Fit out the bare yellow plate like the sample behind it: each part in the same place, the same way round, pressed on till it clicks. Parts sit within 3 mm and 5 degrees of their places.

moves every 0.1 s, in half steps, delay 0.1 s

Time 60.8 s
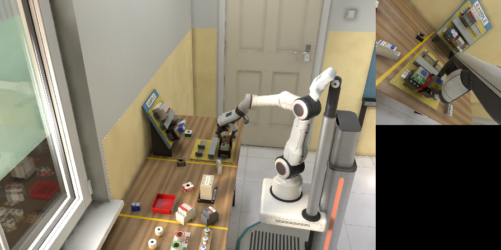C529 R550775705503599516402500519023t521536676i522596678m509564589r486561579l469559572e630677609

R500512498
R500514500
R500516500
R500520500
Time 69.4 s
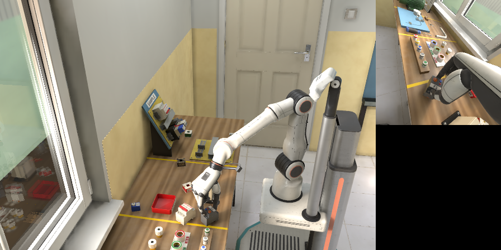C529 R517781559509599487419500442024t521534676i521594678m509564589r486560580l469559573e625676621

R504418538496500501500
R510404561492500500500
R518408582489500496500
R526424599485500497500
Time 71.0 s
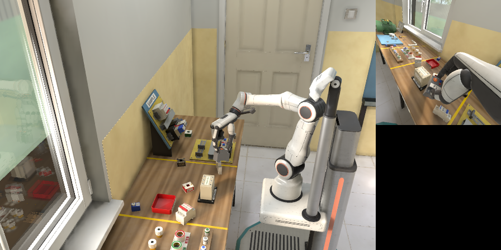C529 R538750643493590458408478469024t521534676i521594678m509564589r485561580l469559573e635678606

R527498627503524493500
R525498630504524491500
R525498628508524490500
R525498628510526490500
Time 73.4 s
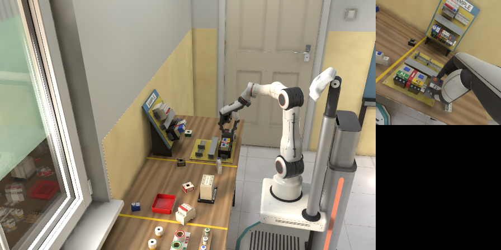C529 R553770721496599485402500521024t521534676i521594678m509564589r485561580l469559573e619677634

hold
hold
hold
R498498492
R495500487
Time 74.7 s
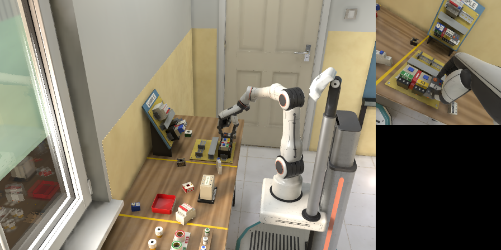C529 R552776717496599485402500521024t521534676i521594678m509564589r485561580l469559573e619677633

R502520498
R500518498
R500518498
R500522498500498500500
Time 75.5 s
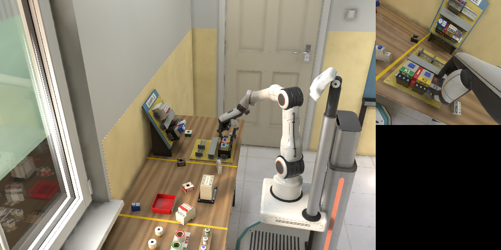C529 R552781717497599485402500520024t521533676i521593678m509564589r485561580l469559573e618677635

R501520496
R502508498
R502498498498500500500
R502492498
hold
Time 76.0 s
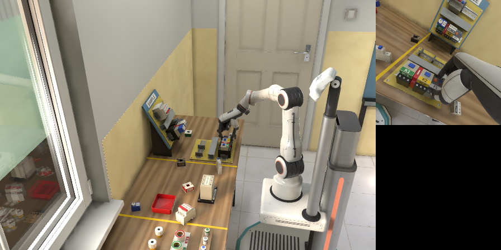C529 R552781717497599485402500520024t521534676i521594678m509564589r485561580l469559573e618677635

R500492498
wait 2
R500494498t501512498i502489497l500500499
R500496498t500501500i500500501l500500501
R500498498t500499500i500501500l500500501
Rt500499500i500502500l501500500
Rt500499499i500502499l501500500
Rt500498500i500502500
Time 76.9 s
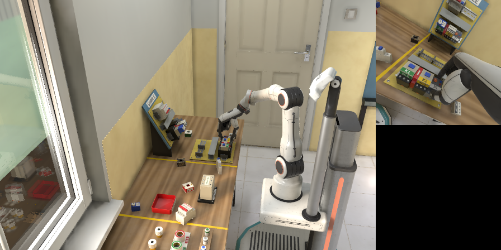C529 R552780717496599484402500520028t520531677i521596678m509564589r485561580l468559573e618677635

R502490500t501492500i500510500m500498506r501497504l501498503
R502474498t501488500i500514500m500497510r501496505
R502446498492500502500t500491500i500512500m500497511r500497509l501497508
R499426494480500504500t500497500m499500509r500499507l500499505
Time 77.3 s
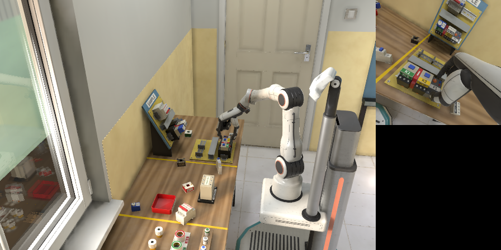C529 R552778716496599484402500520038t521524676i521605678m509562595r486558583l469557575e618677634

R498436482465500510500m499501506r500499505l500499504
R496460462458500512500r500500503l501500502
R489478433471500507500m500500502r500500503l501500502
R482492410494498499500r500500503l501500502
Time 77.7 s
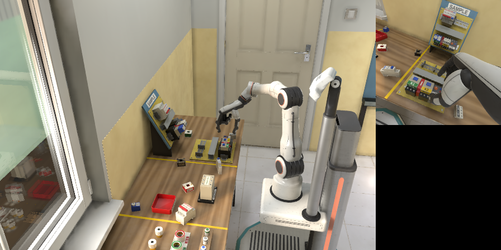C529 R551765711490593464402498521045t521521676i521611678m508562604r486557590l469556581e618678637

R483504416515498495500l500500503
R489514441527500492500
R495520468521500493500
R499520488
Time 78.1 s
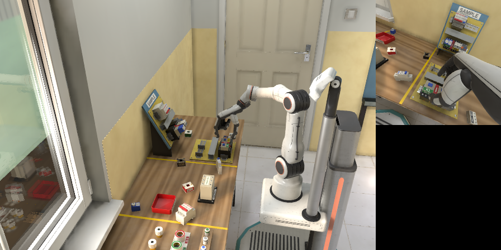C529 R548765695493595471402499520044t521521676i521611678m509562605r486557593l469556584e623676621

R500514500502500500500
R500506500
hold
hold
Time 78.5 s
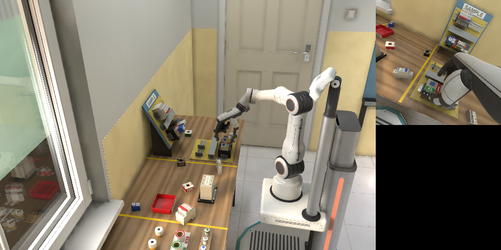C529 R547769694495597475402500520044t521521676i521611678m509562605r486557593l469556584e624676618

hold
R498512498t500506500i500495500
R495526495
R494534491i500495500
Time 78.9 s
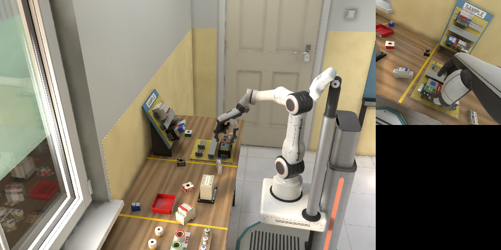C529 R547771693495597475402500520040t521524676i521609678m509562605r486557593l469556584e624676619

R496536491t500504500i500495500
R498532492t500504500i500495500
R499522494t500504500i500495500
R499512496t500504500i500494500
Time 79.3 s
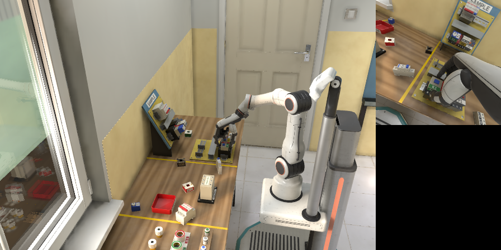C529 R546778692495597474402500520032t521529676i521604678m509561605r486557593l469556584e623676621

Rt500504500i500494500
Rt500499500i500494500
R500502498t500501500i500498500
Rt500506499i500493498m500500499r500501499l501500499
R502502500m500500497r500501497l501500497
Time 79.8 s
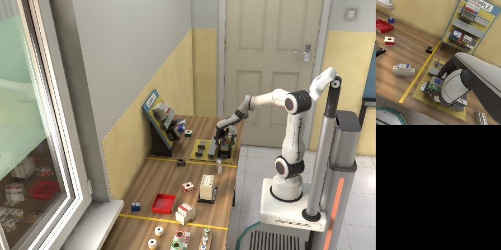C529 R546779691495597475402500520029t521530677i522599679m509561605r486557593l469556584e623676621

Rm500500496
Rt500507499i500496499m500500496r500501497l500500497
Rt500508499i500495499m500500497r500501497l500501498
Rt500509499i501494499m500501497r500501497l500501497
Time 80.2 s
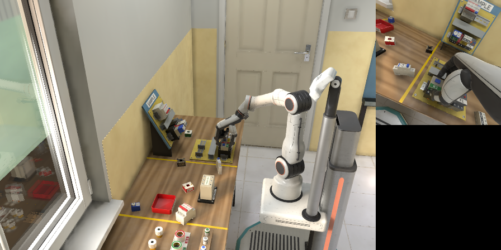C529 R546779691495597475402500520025t522532676i522595677m509562601r486558590l470556581e623676621

R500500498t500510499i501493499m500501497r499501497
R500498498t500511498i501491498
Rt501512498i501490498m500500498r500500498l500500499
Rt501513498i501488498m500500498r500500498l501500498
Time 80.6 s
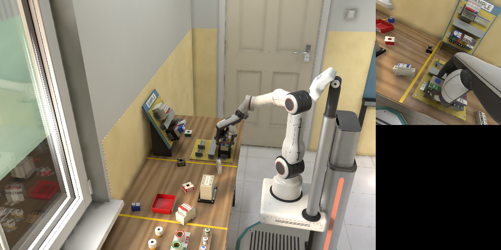C529 R546779691495597475402500520024t521533676i522594677m509562597r486559586l469557578e623676620

Rt501514497i501487497m500500498r500501498
Rt501516497i502486497m500500498r500501498l501501498
Rt501518496i502484496m500500498
R500498500
R500492500t502519496i503483496m500501498r499501498l500500499
R500486500t502520496i503482495
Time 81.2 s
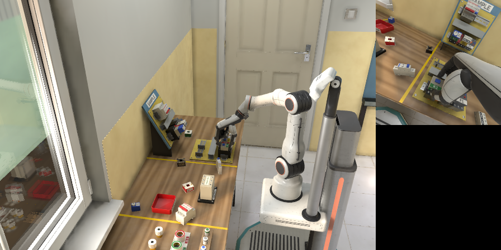C529 R546779691495597475402500520024t521533676i521594678m509562594r486559584l470558576e623676620

R500482500t502521495i503480494m500501498l500500498
R500484500
R500486500t503523495i503478494m500500498r500501498l500501499
R500490500
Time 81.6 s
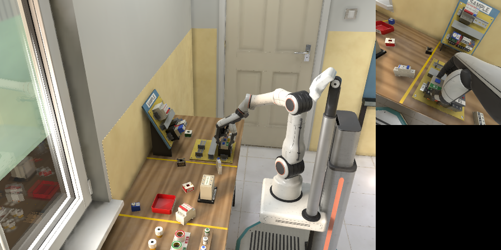C529 R546776691495597475402500520024t521534676i522594678m509564592r485560582l469558574e623676619

Rt502524494i503477493r500501498l500501499
hold
hold
R502498500498498500500
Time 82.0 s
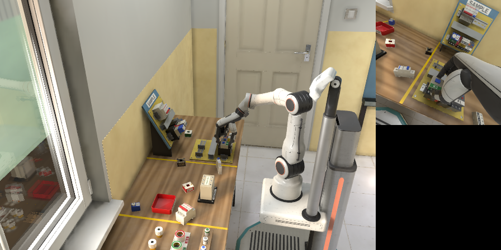C529 R546775691495597475402500520023t521534677i521594678m509564590r486561580l468559573e623676619

R502500502
R502502502m500501499r500501499l501500499
hold
R502502500
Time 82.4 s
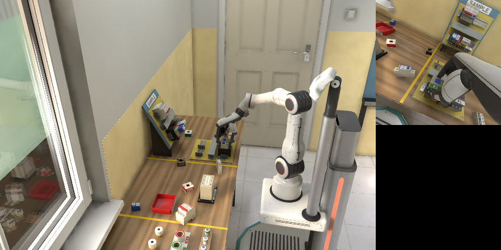C529 R546776691495596474402500519024t521534677i521594678m509564590r486561580l469559573e623676620

R500504500
R500508500
R500510500
R502514498500500502500
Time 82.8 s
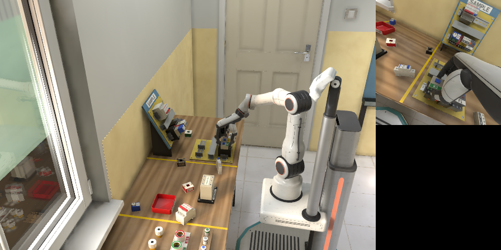C529 R546777691495596474402500519024t521534677i521594678m509564589r486562580l469559572e623676621

R502516498
R500520498
R499530496
R499530494500498500500
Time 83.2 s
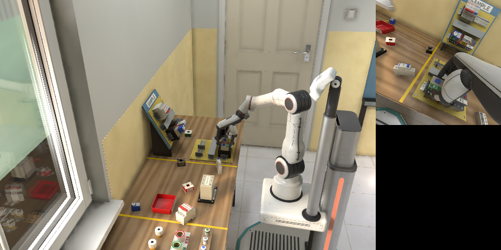C529 R546779691494596474402499519024t522533676i521593677m509564589r486562580l469559572e622676622

R499528496500498500500
R502516498
R502504498
R502496500
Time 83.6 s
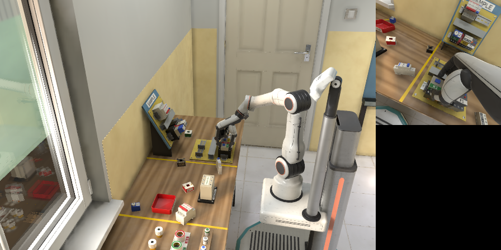C529 R546779691496596474402500518024t522533676i521593677m509564589r486562580l469559572e622676622

R502490500500502502500
R502488500
hold
hold
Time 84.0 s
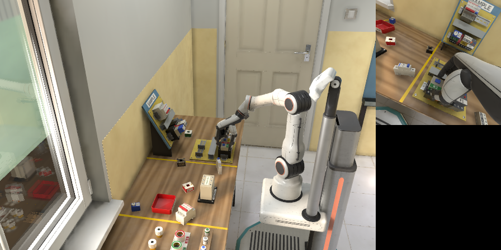C529 R546779691495596474402500519024t521534676i521594678m509564589r486562580l469559572e623676621

R500494500t501512498i502488497
Rt500501500i500499500
Rt500499500i500501500
R502496500t500499500i500502500
R502500500t500499500i500502500
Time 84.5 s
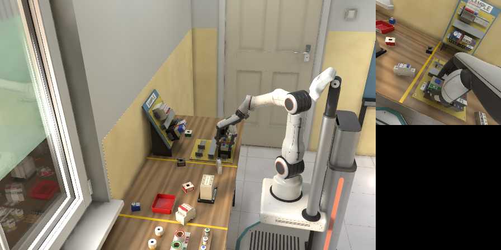C529 R546778691494596474402499519027t521532677i521595678m509564589r486562580l469559572e623676621

R500500500t500498500i500502500
R500490500t500493500i500510500m500498506r500497504l501498505
R502476500t500489500i500514500m500497510r500498504l500498505
R504456501506500501500t500492500m500497511r500497509l501497508
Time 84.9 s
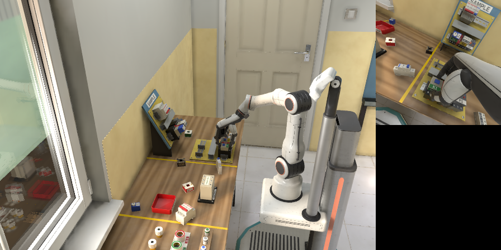C529 R546777692494596474402499519032t521529677i521599678m509564591r486561580l469559573e623676620

R507442511515500503500m500500508r500499506l500499505
R516450535533498503500m500501506l500500504
R529472563550498503500r500500503l501500502
R534488580553498500500t500501500r500500503l501500502
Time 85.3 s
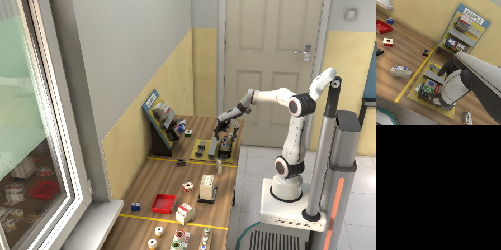C529 R548767696493599488402495518044t521521677i521611678m509562603r486558589l469556581e626676613

R537498592550498495500m500500501r500500503l501500502
R536506598545498490500r500500503l500500502
R537514600542500486500r500499502
R534528595540500485500l501499501
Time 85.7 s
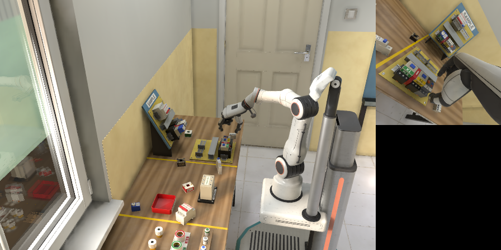C529 R556766717495597524401492514044t521522677i521611678m509562605r486558592l469556583e627677610

R531542585534500486500
R522556561524500488500
R514564536517502492500
R505556515
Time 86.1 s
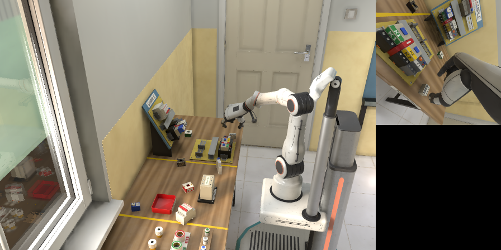C529 R563774737504589545401498513044t521522677i521611678m509562605r486557594l470555584e624676617

R503542503506500499500
R500522500
R500510498
hold
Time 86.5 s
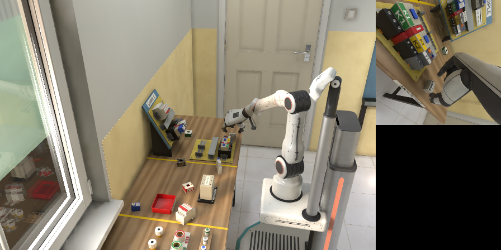C529 R564783739506587550401500513044t521522677i521611678m509562605r486557594l470555584e622676622

hold
hold
R499512504t500506500i500495500
R498526511
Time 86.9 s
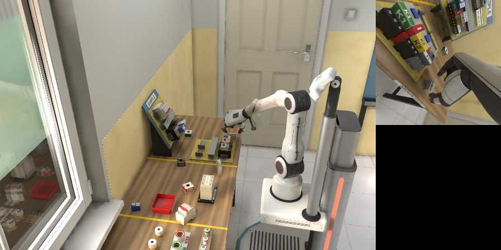C529 R564784739506586550401500513043t521522677i521611678m509562605r486557594l470555584e622676622

R499534515t500506500i500495500
R500534516t500505500i500495500
R502528516500500500500t500504500i500495500
R503520512t500505500i500495500
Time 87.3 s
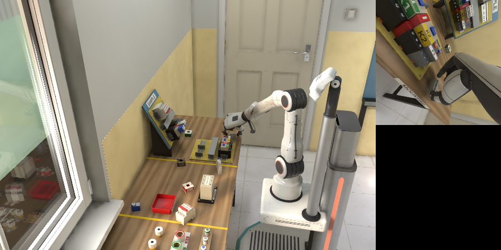C529 R564791743506587549401500513033t521529677i521604678m509562605r486557594l470555584e620676628

R501510506t500505500i500495500
Rt500505500i500495500
Rt500505500i500495500
Rt500505500i500494500
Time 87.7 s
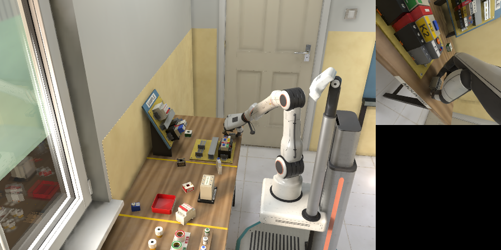C529 R564793744506587549401500513024t521535677i521599678m509562605r486557594l470555584e619677632

Rt501500500i500499500
Rt502515496i502485496m500500498r500500498l500500499
Rt503530490i504470490m500499495r500500496l500500496
Rt504542485i506460485r500500496l501501496
Rm500500495r500500496l501501496
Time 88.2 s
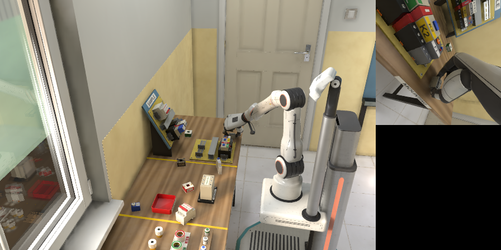C529 R564793744506587550401500513020t522538676i521596678m509562603r486557592l470555583e619677631

R500492500i507460485m500500495r500500496l501501496
R502478500r500501496
R504440501499506504500m500500496r500501496l500501497
R507406503498512509500t503540485m500500496r500501496l500501497
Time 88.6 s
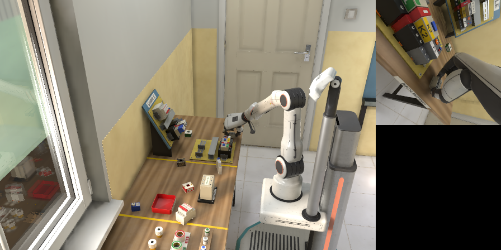C529 R564791744506587550401500513019t522538676i521596678m510562597r486557586l470557578e620677630

R511384502495524515500
R515382501493534522500m500501496r499501496l500501497
R516388500492542528500
R516404500491546531500
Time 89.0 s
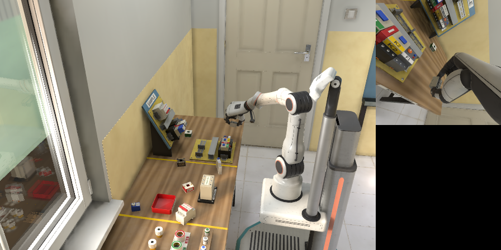C529 R566768745504589546405489530019t521539676i521596678m510562592r486558582l470558574e624676617

R514422499490546529500i507459484m500502498r500502499l500501499
R512436497492544526500
R508448498493540524500
R507458496492536520500r499502499
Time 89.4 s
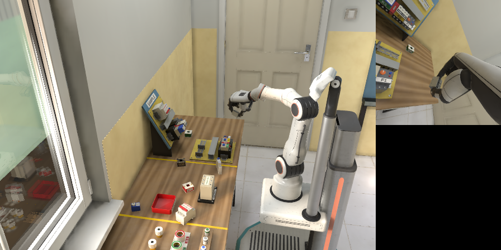C529 R569751744498592539426473561020t521539676i521596678m510564589r486560580l469559572e627677606

R505464497492534518500
R505468495492532518500
R505472495492532518500
R505474495491532516500
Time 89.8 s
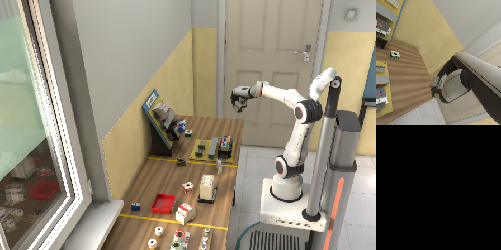C529 R570742743493594534449468580020t521539676i521596678m510565589r485561579l469559572e630678601

R505474495491534516500
R505476493491536516500
R505476493490538519500
R505476493488542521500
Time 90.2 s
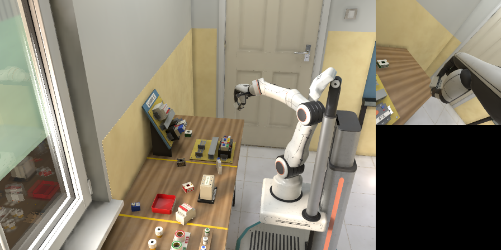C529 R571737742489595530475468592020t521539676i521596678m510565589r485561579l469559572e632679599

R504478491484550522500
R504478489482556522500
R503480487481560525500
R500484484479562525500
